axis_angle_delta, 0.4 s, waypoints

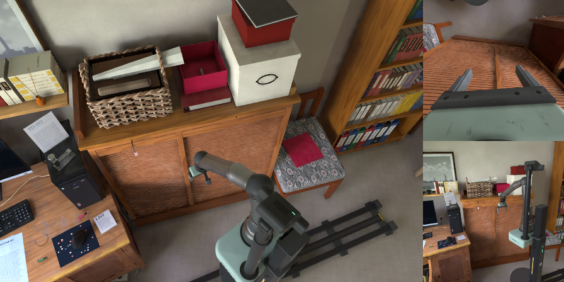R 414 49 1102, 17 -6 -98, 23 97 -2, 100. Base. Camera -219 470 2602, 42 -33 -84, -63 -77 -2

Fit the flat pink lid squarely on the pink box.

position: -0.4 1.6 -2.5; rotation: 0.50 0.78 0.39 3.1
base: 0.0 0.0 0.0
